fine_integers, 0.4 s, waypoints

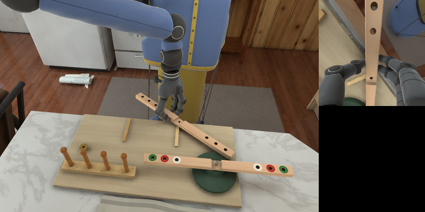R 492 8 40, 17 4 -99, -83 55 -12, 26, tips 0 -25 175, 15 24 177, -15 24 177. Base. Camera 1133 89 764, -68 -13 -72, -19 98 0
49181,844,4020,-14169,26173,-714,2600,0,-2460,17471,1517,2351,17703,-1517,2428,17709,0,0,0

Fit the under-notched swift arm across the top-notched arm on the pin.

49214,843,6444,-14538,26950,336,1100,0,6,16494,1517,348,17003,-1517,326,17007,-2,-1,1
